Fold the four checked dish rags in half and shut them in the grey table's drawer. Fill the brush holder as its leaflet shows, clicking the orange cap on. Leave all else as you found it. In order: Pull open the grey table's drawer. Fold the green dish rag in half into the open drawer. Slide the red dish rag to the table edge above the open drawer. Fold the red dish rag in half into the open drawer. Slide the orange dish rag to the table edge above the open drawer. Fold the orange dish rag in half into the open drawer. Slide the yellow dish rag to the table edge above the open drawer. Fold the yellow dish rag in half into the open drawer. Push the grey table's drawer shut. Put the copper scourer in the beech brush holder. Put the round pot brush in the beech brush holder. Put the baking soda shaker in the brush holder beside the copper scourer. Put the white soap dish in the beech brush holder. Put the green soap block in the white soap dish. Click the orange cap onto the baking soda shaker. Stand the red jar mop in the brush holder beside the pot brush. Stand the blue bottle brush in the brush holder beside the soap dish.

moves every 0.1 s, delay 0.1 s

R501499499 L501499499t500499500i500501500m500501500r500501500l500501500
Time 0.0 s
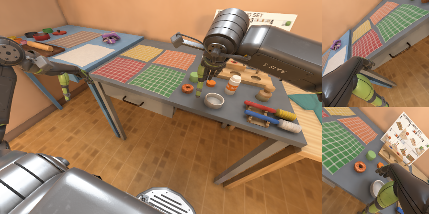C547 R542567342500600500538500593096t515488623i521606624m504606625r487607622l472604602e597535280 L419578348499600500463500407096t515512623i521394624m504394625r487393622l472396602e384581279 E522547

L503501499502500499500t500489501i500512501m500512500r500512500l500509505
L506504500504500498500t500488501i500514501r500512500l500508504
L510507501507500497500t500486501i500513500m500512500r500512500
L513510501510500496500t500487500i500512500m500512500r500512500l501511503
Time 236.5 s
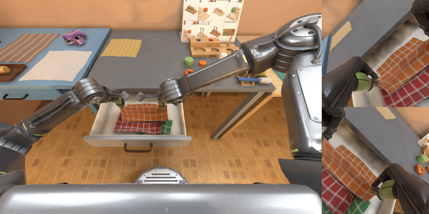C555 R500618332500600490484509598000t512542624i517550625m506545562r490542556l478542551e572531310 L451618334500600493485493401000t509457624i517450625m506455563r490457556l478459551e385587273 E500554

R502501504 L501501504
R502501504501500500500 L501501504
R501501504 L501501504501500500500
R501502503 L501502504
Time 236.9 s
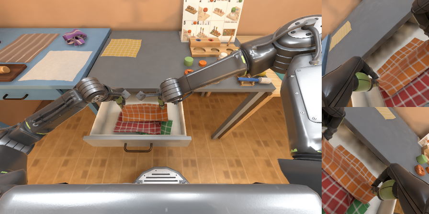C555 R500619335500600491485509598000t512542624i517550625m506545562r490542556l478542551e572532310 L451619336500600493485493401000t509457624i517450625m506455563r490457556l478459551e386588274 E500554

R502502503 L501502504
R502502503 L501502504
R502502503 L501502504501500501500
R501502503 L501502504
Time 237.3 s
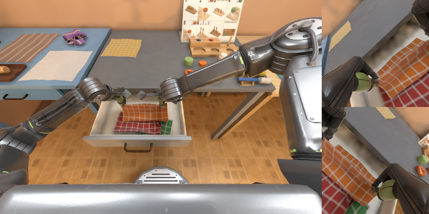C555 R500620336500600491485509598000t512542624i517550625m506545562r490542556l478542551e571533310 L452620338500600493485494401000t509457624i517450625m506455563r490457556l478459551e387589275 E500554

R501502503 L501502504
R502503503 L501502503501500500500
R502503503 L501503503
R501503502 L501503503
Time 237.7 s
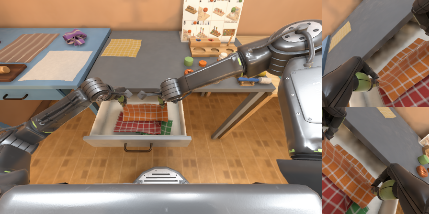C555 R500622338500600491484509598000t512542624i517550625m506545562r490542556l478542551e571534311 L452622340499600495485495401000t509457624i517450625m506455563r490457556l478459551e387589275 E500554

R501503502 L501503503
R502503503 L501503503
R502503503 L501503503
R501503502501500500500 L501503503501500500500
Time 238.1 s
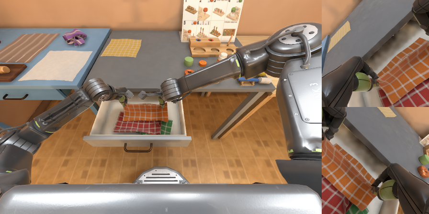C555 R500623340500600491485509598000t512542624i517550625m506545562r490542556l478542551e571535311 L452624342499600495485495401000t509457624i517450625m506455563r490457556l478459551e388590275 E500554

R501503502 L501503503
R501503502 L501503502
R501504502 L500503502e499499501
R501504502 L500504503e499499501
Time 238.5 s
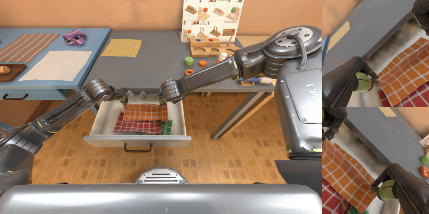C555 R500625341500600492485508598000t512542624i517550625m506545562r490542556l478542551e571537311 L452626343499600495485495401000t509457624i517450625m506455563r490457556l478459551e389591276 E500554

R501504502 L500503503501500500500
R501503502 L501503502
R501504502 L501504502
R501504502 L501504502
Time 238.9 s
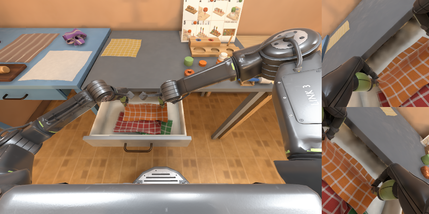C555 R500627342500600492485508598000t512542624i517550625m506545562r490542556l478542551e570538311 L452628345500600496485496401000t509457624i517450625m506455563r490457556l478459551e389591276 E500554

R501504502 L500504502501500500500
R501504502 L500504502
R501504501 L500504501
R501504501 L501504501
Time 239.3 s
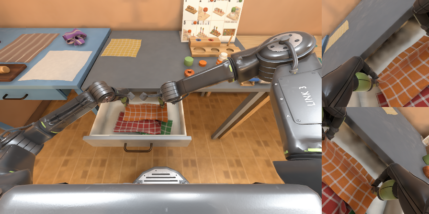C555 R500629343500600492485508598000t512542624i517550625m506545562r490542556l478542551e570540312 L452630346500600497485497401000t509457624i517450625m506455563r490457556l478459551e389592275 E500554

R501504501 L501504502
R501504501501500500500 L500504502501500500500
R501504501 L500504501
R501504501 L500504500
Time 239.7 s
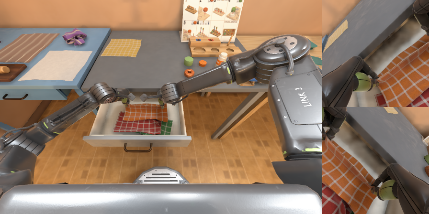C555 R500631344500600493485507599000t512542624i517550625m506545562r490542556l478542551e569541312 L452632347500600497485497401000t509457624i517450625m506455563r490457556l478459551e390593275 E500554

R501504501 L501504501
R501505501 L501504501501500501500
R501505501 L501504501
R501504501 L500504501
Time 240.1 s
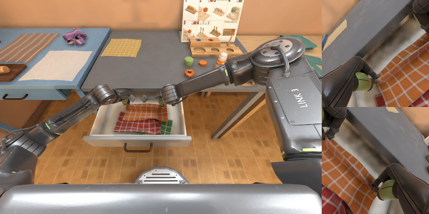C555 R500634345500600493485507599000t512542624i517550625m506545562r490542556l478542551e569543312 L452634348499600498485498401000t509457624i517450625m506455563r490457556l478459551e390593275 E500554

R501504501 L500504501
R501504500 L500504500501500500500
R501504500 L501505500
R501505500 L500505500
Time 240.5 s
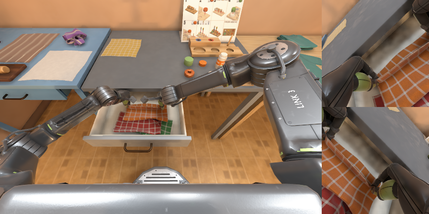C555 R500636345500600493485507599000t512542624i517550625m506545562r490542556l478542551e568545313 L452637348499600499485499401000t509457624i517450625m506455563r490457556l478459551e391594275 E500554

R501505501501500500500 L500504500
R501504501e496502501 L500504500501500500500
R501504500 L501504501
L501502500
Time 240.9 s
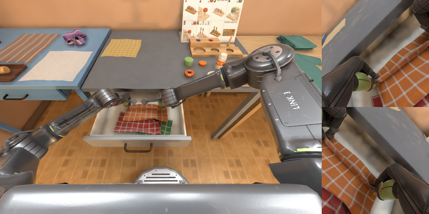C554 R503639345500600494484506599000t512542624i517550625m506545562r490542556l478542551e570547312 L455640348499600499485499401000t509457624i517450625m506455563r490457556l478459551e394595273 E500554

L501501499
L500499499
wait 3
Rt506527487i505474486m500500501 Lt509470486i505528484
Rt505511495i502490495m500499505r500499504l501498502 Lt508488494i502511494m500502503r500500503l501501502
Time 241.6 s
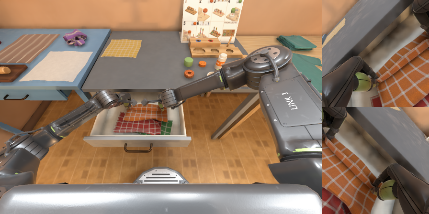C554 R503640345500600494484506599000t512542624i517550625m506545562r490542556l478542551e570548312 L455641348499600500485499401000t509457624i517450625m506455563r490457556l478459551e394596273 E500554

Rt504489500i499512500m500501507r500498508l501498507 Lt507511500i499488500m500501508r500501504l501502506
Rt503479500i498522500m500499509r500499506l500499505 Lt506521500i498478500m500501511r500502508l500501505
Rt504478501i498523500m500499507l500499503 Lt506523500i497476500m500502505l500501503
Rt501487500i499513500r500500502l500500502 Lt501514500i498486500m500500503r500501504l500500502
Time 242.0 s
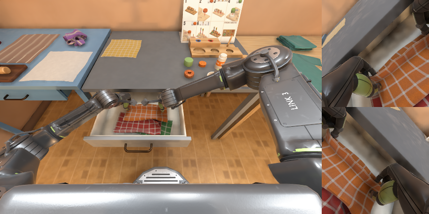C554 R503640345500600494485506599012t515528624i516565625m506544572r490541563l478540557e570548312 L455641348499600500485499401010t515471624i516434625m506457572r490459563l479460556e394596273 E500554

Rt500497500i499503500 Lt500504500i499497500r500500502
Rr500500502l500500502 Lm500499502r500500502l500500502
Rr500500502
Ri500499500
Ll501500501
Rl501500500
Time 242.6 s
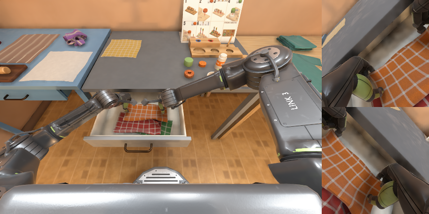C554 R503640345500600494484506599022t515521624i515572625m506543574r490541566l478539559e570548312 L455641348499600500485499401022t515479624i515427625m506457574r490459566l479461559e394596273 E500554

hold
Rt500489500i500511500 Lt500512500i500489500
Rt500487500i500513500 Lt500513500i500488500
hold
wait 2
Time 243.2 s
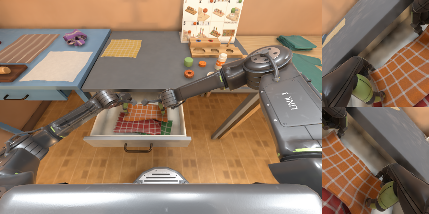C554 R503640345500600494484506599039t515510624i515584625m506543574r490541566l479539559e570548312 L455641348499600500485499401039t515491624i515416625m506457574r490459566l479461559e394596273 E500554

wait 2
L501498499
R501498499 L501497498
R501497499 L501497498
R501496499 L501496498
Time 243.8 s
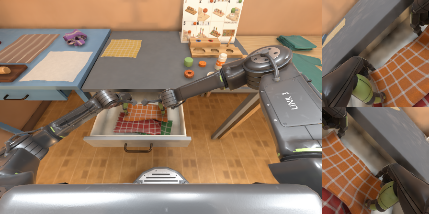C554 R503640345500600494484506599041t515508624i515585625m506543574r490541566l479539559e570548312 L455641348499600500485500401041t515492624i515415625m506457574r490459566l479461559e394596273 E500554

R501495499 L501495497
R501494498 L500494497
R501493498 L500493496
R501491498 L501491496
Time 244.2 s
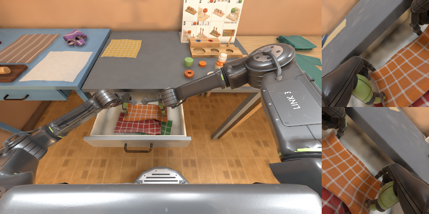C554 R503638345500600494484506599041t515508624i515585625m506543574r490541566l479539559e570547312 L455639347499600500485500401041t515492624i515415625m506457574r490459566l479461559e394595272 E500554

R501489498 L501489496
R501488498 L501488496
R501487498 L501487495
R501485499 L501484495
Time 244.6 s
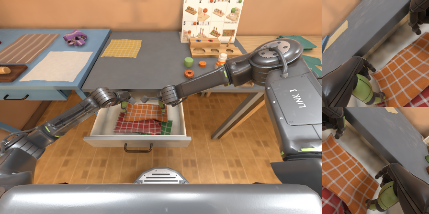C554 R503634345500600494484506599041t515508624i515585625m506543574r490541566l479539559e571544312 L455635346499600500485500401041t515492624i515415625m506457574r490459566l479461559e393594272 E500554

R501483499 L501482496
R500480498 L501479496
R500476498 L501477495
R501473498 L501473496
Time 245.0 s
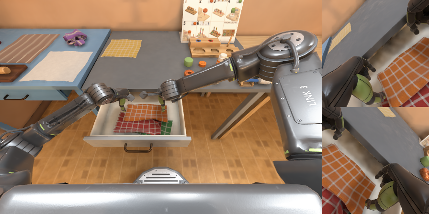C554 R503626344500600494484506599041t515508624i515585625m506543574r490541566l479539559e573539311 L455627344499600500485500401041t515492624i515415625m506457574r490459566l479461559e392592273 E500554

R501471498 L501470497
R501469499 L501469497
R501469499 L501469497
R501470499 L501470498
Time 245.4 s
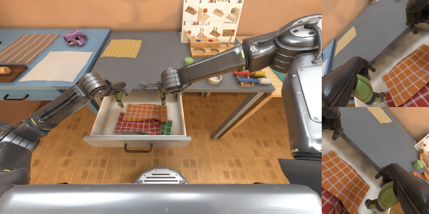C554 R503614344500600494485506599041t515508624i515585625m506543574r490541566l479539559e575531309 L455615343499600500485500401041t515492624i515415625m506457574r490459566l479461559e391588276 E500554

R501472499 L502472499
R501476499 L501476499
R501481499e500487495 L501481499
R501485499 L501484499
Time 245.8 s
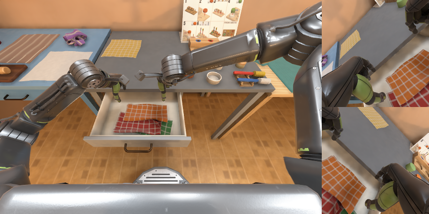C554 R503603344500600494484506599041t515508624i515585625m506543574r490541566l479539559e577525307 L455604343499600500485500401041t515492624i515415625m506457574r490459566l479461559e391584280 E500554

R500490499 L501489499
R500493499 L501493499
hold
hold
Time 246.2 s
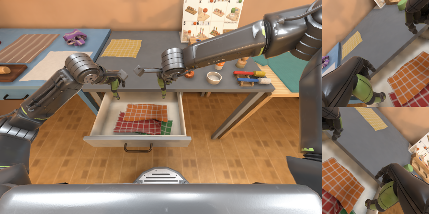C554 R503599344500600494484506599041t515508624i515585625m506543574r490541566l479539559e577521305 L455600343499600500485500401041t515492624i515415625m506457574r490459566l479461559e392583282 E500554

R501499499
hold
B502502500
B507510502
B515522505
B522533507
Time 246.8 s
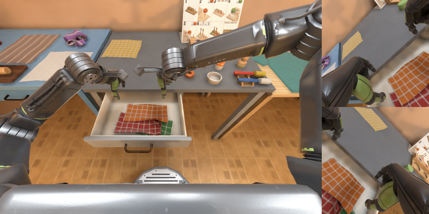C554 R502599344500600494484506599041t515508624i515585625m506543574r490541566l479539559e575521307 L454600343499600500486500401041t515492624i515415625m506457574r490459566l479461559e390583283 E500554

B528542509
B533548510
B534549510
R502499499 B533548510
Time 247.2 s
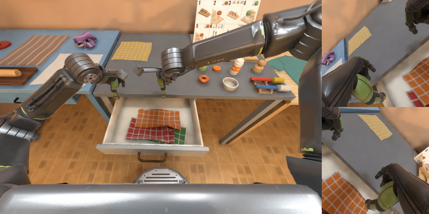C554 R497601348500600494483506598041t515508624i515585625m506543574r490541566l479539559e571522310 L449602346499600500486499401041t515492624i515415625m506457574r490459566l479461559e386584285 E500554

B530544510
L502497497 B525537508
B518526506
B510514503
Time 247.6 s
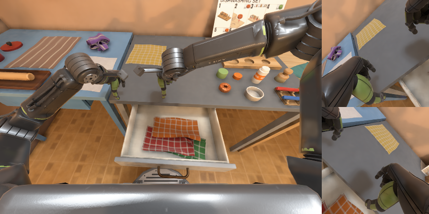C554 R500599344501600493483507598041t515508624i515585625m506543574r490541566l479539559e575520306 L452600342500600499487499401041t515492624i515415625m506457574r490459566l479461559e391582280 E500554

hold
hold
hold
hold
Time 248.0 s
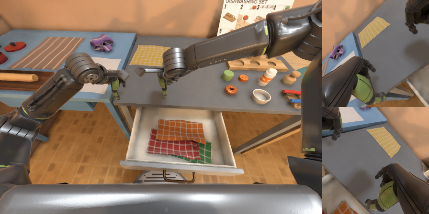C555 R502597342500600494483506598041t515508624i515585625m506543574r490541566l479539559e576518304 L454597341499600500486500401041t515492624i515415625m506457574r490459566l479461559e391580280 E500554

hold
hold
hold
hold
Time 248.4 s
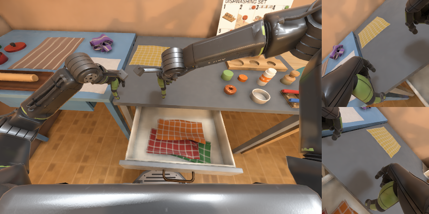C555 R502603344501600493484507599041t515508624i515585625m506543574r490541566l479539559e576525305 L454604343500600500485499401041t515492624i515415625m506457574r490459566l479461559e391586282 E500554

R502499502t500495500i500505500 L501498503t500505500i500495500
R502499506t500484500i500517500 L501499508t500516500i500483500
R503499511t500481499i501519499 L501499513t500519499i501481499
R503499513501499500500i501512498 L501499517500499500500i501487498
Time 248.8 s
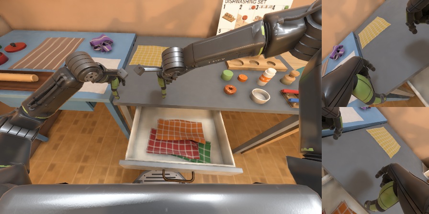C555 R502603345500600494484506599052t515501625i515594626m506543574r490541566l479539559e576525306 L454604345499600500486499401052t515499625i515407626m506457574r490459566l479461559e392586283 E500554

R504499515 L501499519501499500500
R504499516 L501498520501499500500
R504499517502500501500 L501498521
R504499517 L501499521501499500500
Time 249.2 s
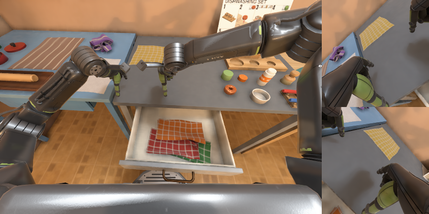C555 R504603352501600494483506598071t515488623i516606624m506543574r490541566l479539559e576527306 L454604353500600500487500401071t515512623i515394624m506457574r490459566l479461559e395586286 E500554

R504499517502499500500 L501499520
R503499516 L501499520501499500500
R503499516 L501499520
R503499517501500501500 L501499520501499500500
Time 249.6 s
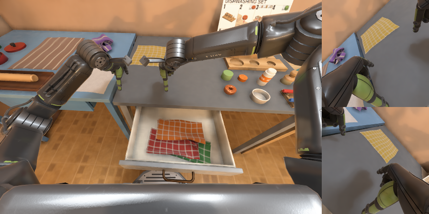C555 R505603360500600496482504598072t515488623i516606624m506543574r490541566l479539559e576529307 L454604362500600500488500401072t515512623i515394624m506457574r490459566l479461559e399586290 E500554

R503499517 L501498519
R503499516502499500500 L501499519501499500500
R502499516 L501499519
R502499516 L500499519501499500500
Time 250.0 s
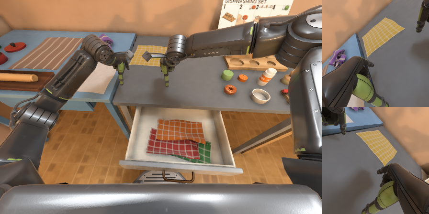C555 R506603367500600498482502598072t515488623i516606624m506543574r490541566l479539559e575531308 L454604371500600501489501401072t515512623i515394624m506457574r490459566l479461559e403584294 E500554

R502500517501500500500 L501498519
R503500517502499500500 L501499518501499500500
R502499516502499501500 L501499518501499500500
R502499516 L500499518
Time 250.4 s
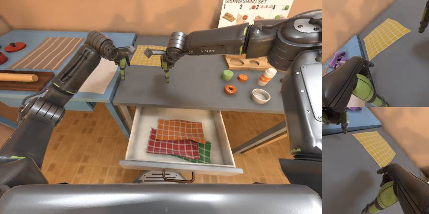C555 R507604375500600499481501598072t515488623i516606624m506543574r490541566l479539559e573534309 L454605380500600501490501400072t515512623i515394624m506457574r490459566l479461559e408583298 E500554

R502499516501500500500 L501499518501499500500
R502499516502499500500 L501500517
R501500516 L501499518501499500500
R501500516 L501499517
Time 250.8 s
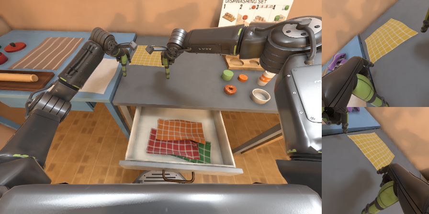C555 R507604382500600501480499598072t515488623i516606624m506543574r490541566l479539559e570537310 L454605388500600502491502400072t515512623i515394624m506457574r490459566l479461559e413581301 E500554

R501501516 L501500517500499500500
R500502516 L501502517
R500505516500500500500 L501505517499499500500
R501508516499500500500 L500508517
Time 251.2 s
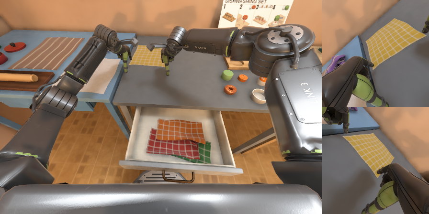C555 R507605390500600501479499598072t515488623i516606624m506543574r490541566l479539559e566541311 L455606396500600501492501400072t515512623i515394624m506457574r490459566l479461559e419578305 E500554

R501510517499500500500 L501510517499500500500
R500511516499500499500 L501511516
R500512514499500499500 L501511514499500501500
R500511513 L500510512
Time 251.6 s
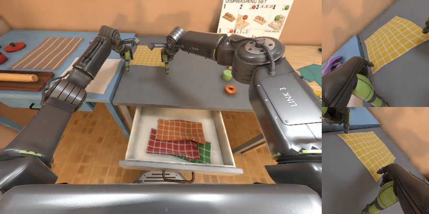C555 R505603396500600499478501598072t515488623i516606624m506543574r490541566l479539559e556542312 L452604402500600498493498400072t515512623i515394624m506457574r490459566l479461559e426568307 E500554

R501508510500500500500 L501508510500500500500
R501505506500500500500 L501506506500500500500
R501503502 L501502502
hold
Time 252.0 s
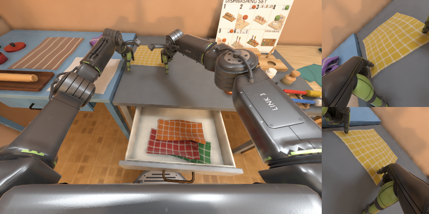C555 R505607401500600497478503598072t515488623i516606624m506543574r490541566l479539559e547548312 L452609407500600497493497400072t515512623i515394624m506457574r490459566l479461559e434564309 E500554

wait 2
L500499498
hold
R501498497
R501498496
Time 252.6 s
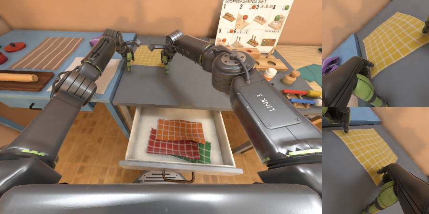C555 R505608402501600497478503598072t515488623i516606624m506543574r490541566l479539559e547549312 L452609407499600497493497400072t515512623i515394624m506457574r490459566l479461559e435563310 E500554

hold
hold
hold
R501499498
R501500498 L500500498
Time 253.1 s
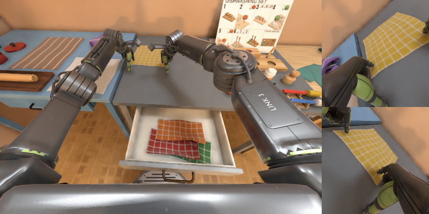C555 R505608401501600497478503598072t515488623i516606624m506543574r490541566l479539559e547548312 L452609407499600497493497400072t515512623i515394624m506457574r490459566l479461559e435563310 E500554

L500501498
R500500497 L501501497
R500500497 L501500497
R501501498 L500500498
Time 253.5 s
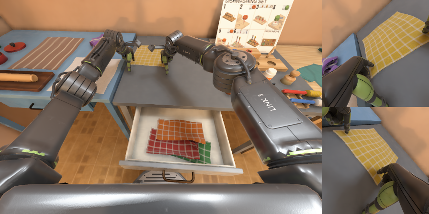C555 R505608401500600497478503598072t515488623i516606624m506543574r490541566l479539559e547549312 L452610407500600497493497400072t515512623i515394624m506457574r490459566l479461559e435564310 E500554

L500500498
R501500498 L501500498
R501500498 L501501497
R501501497 L501501497
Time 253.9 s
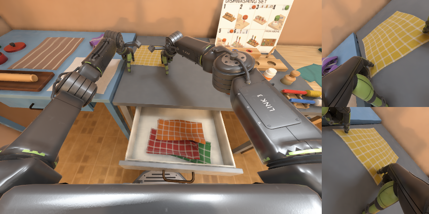C555 R505609401501600497478503598072t515488623i516606624m506543574r490541566l479539559e547549312 L452610407499600497493497400072t515512623i515394624m506457574r490459566l479461559e435564310 E500554

L500501498
R501500498 L500500498
L501500498
R500500497
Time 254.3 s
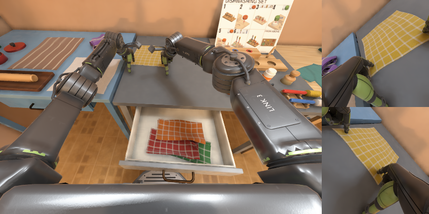C555 R505610401501600497478503598072t515488623i516606624m506543574r490541566l479539559e547549312 L452611407500600497493497400072t515512623i515394624m506457574r490459566l479461559e435564309 E500554

R501500498 L501500498
hold
hold
hold
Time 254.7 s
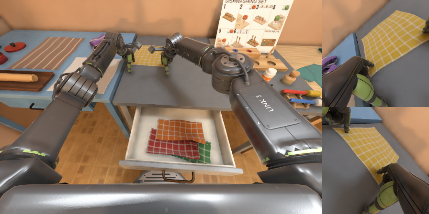C555 R507617402501600497479503598072t515488623i516606624m506543574r490541566l479539559e548556313 L455618409499600497493497400072t515512623i515394624m506457574r490459566l479461559e436571311 E500554

hold
R500500497 L500500497
L500501497
R501501498
Li500501500
L500501498
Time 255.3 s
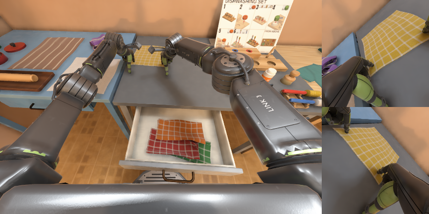C555 R507617402500600498479502598072t515488623i515606624m506543574r490541566l479539559e548556313 L455618408499600498492498400072t515512623i515394624m506457574r490459566l479461559e436571311 E500554

hold
R501501498
L500501498
Li500502501
hold
